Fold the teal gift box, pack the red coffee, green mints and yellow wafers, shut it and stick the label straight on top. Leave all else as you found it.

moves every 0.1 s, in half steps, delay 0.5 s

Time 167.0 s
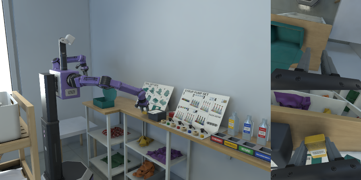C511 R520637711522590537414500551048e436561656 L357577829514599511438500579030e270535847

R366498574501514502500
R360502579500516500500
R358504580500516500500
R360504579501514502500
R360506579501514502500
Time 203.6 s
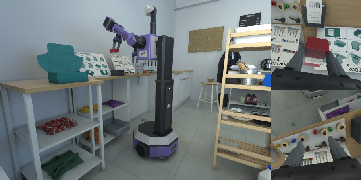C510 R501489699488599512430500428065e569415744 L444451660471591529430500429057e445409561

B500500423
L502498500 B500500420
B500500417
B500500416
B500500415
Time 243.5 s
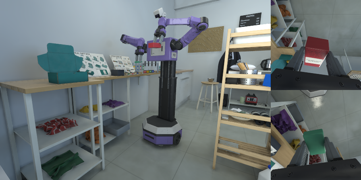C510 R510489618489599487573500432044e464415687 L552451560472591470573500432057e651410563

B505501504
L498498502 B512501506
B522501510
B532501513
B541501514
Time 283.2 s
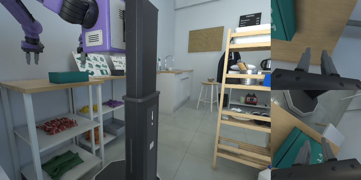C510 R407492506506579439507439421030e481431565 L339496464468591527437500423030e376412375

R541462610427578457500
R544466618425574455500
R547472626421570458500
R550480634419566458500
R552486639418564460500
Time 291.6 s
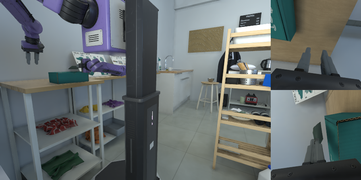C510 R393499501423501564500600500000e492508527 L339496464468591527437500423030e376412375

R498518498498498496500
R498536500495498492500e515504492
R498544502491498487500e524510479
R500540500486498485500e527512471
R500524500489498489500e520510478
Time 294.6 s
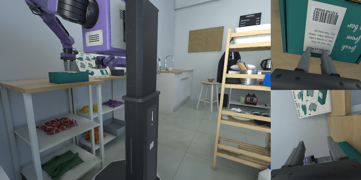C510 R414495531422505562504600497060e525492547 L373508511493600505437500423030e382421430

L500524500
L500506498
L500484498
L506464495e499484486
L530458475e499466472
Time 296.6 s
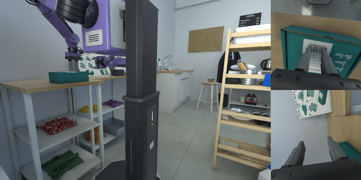C510 R414494531422505562504600497060e525491547 L388508498493600506437500423032e382411423

L390466403509500513500e489508372
L396466408509500513500e496516382
L429476437e500512422
L467490467
L491498493
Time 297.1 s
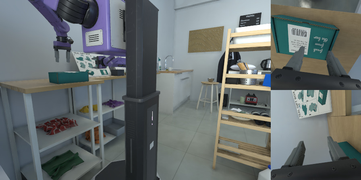C510 R414494531422505562504600497060e525491547 L370492483486598512436500423060e378404396

hold
hold
hold
hold
hold
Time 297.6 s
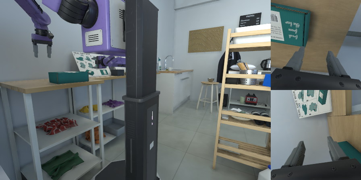C510 R414494531422505562504600497060e525491547 L354486467480597517436501423060e378406380

hold
hold
hold
hold
hold
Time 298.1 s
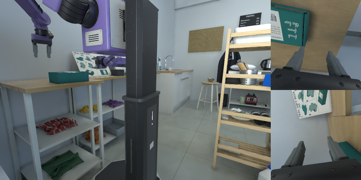C510 R414494531422505562504600497060e525491547 L354486468480597517436500423060e378406380

hold
hold
hold
hold
hold
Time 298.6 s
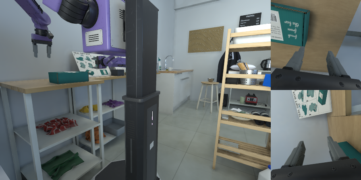C510 R414494531422505562504600497060e525491547 L354486468480597517436500423060e378406380

hold
hold
hold
hold
hold
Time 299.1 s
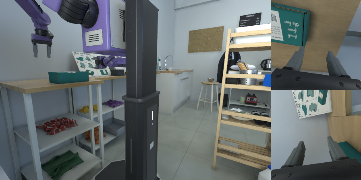C510 R414494531422505562504600497060e525491547 L354486468480597517436500423060e378406380

done
